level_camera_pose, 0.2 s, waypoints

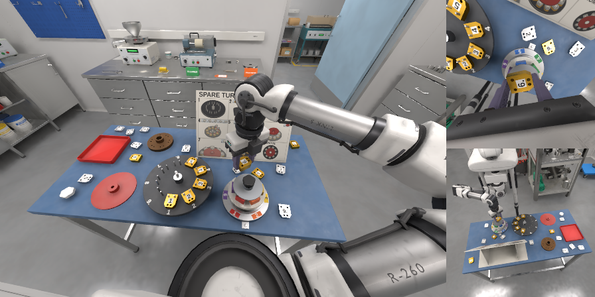R 65 369 298, 0 100 -1, 88 0 48, 46. Base. Head 8 46. Camera 551, 0 72 69, 100 0 0
R516592324500600499588500548046 B500500500 E500500

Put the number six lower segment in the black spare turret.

R501592331499600500569501573036
